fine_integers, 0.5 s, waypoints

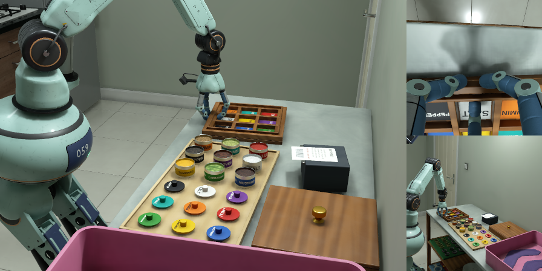R 364 314 828, 1 1 -100, 46 89 1, 28, tips 0 -19 144, 16 7 143, -24 15 146. Base. Camera 765 -1198 1484, -25 87 -42, 96 27 0
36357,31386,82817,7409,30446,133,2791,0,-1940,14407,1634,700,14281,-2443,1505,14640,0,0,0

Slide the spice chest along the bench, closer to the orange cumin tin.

36230,31351,83307,7424,30465,107,5493,0,-3625,14582,3187,1728,14536,-3693,2179,14582,-1,0,1
